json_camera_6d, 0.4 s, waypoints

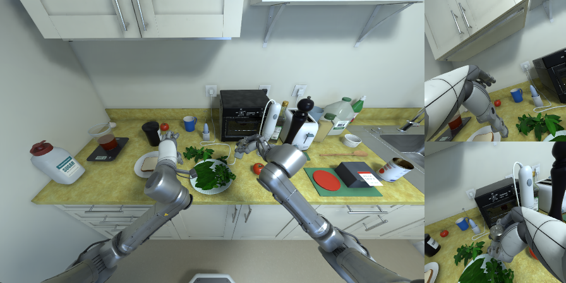R 118 23 618, -70 22 68, 46 -58 67, 19, tips 15 30 134, 25 59 135, 6 71 135, -12 72 131. L -143 30 610, 6 6 100, 28 96 -8, 104, tips 9 10 133, 25 -112 135, 6 -113 135, -11 -113 131. Base. Head 0 41. Camera 654, -1 -75 -66
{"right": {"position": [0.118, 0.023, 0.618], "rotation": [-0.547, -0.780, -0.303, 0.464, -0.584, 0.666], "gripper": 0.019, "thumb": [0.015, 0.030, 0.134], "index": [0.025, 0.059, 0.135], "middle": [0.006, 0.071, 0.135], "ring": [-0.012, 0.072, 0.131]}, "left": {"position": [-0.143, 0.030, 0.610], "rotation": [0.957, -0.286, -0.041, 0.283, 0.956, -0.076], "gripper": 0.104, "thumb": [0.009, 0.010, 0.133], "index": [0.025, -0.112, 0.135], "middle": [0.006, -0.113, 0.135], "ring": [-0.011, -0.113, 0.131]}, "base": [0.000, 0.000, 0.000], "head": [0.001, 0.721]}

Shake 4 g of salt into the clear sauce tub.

{"right": {"position": [0.113, 0.022, 0.620], "rotation": [-0.552, -0.779, -0.299, 0.465, -0.584, 0.665], "gripper": 0.005, "thumb": [0.013, 0.058, 0.124], "index": [0.023, 0.050, 0.131], "middle": [0.006, 0.058, 0.130], "ring": [-0.012, 0.066, 0.130]}, "left": {"position": [-0.149, 0.030, 0.613], "rotation": [0.956, -0.290, -0.044, 0.286, 0.955, -0.079], "gripper": 0.104, "thumb": [0.009, 0.010, 0.133], "index": [0.025, -0.112, 0.135], "middle": [0.006, -0.113, 0.135], "ring": [-0.011, -0.113, 0.131]}, "base": [0.023, 0.069, 0.070], "head": [0.002, 0.721]}
